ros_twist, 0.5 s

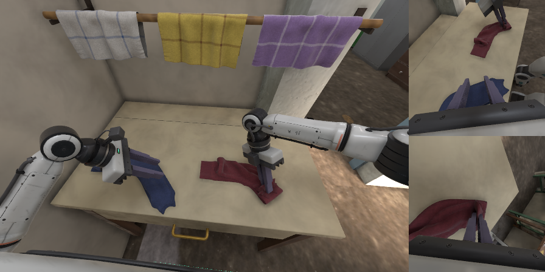R 391 -193 805, -42 -32 -85, -67 -52 53, 6. L 389 192 878, 28 -50 -82, -87 -49 0, 44. Base. Head 6 49. Camera 148 8 1337, 66 7 -75, 10 -100 0

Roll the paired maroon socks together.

right_twist: {linear: {x: 0.000, y: 0.000, z: 0.005}, angular: {x: 0.00, y: 0.00, z: 0.00}}
right_gripper: {position: 0.015}
left_twist: {linear: {x: 0.000, y: 0.000, z: 0.000}, angular: {x: 0.00, y: 0.00, z: 0.00}}
left_gripper: {position: 0.044}
cmd_vel: {linear: {x: 0.000, y: 0.000}, angular: {z: 0.000}}
head: {pan: 0.00, tilt: 0.00}
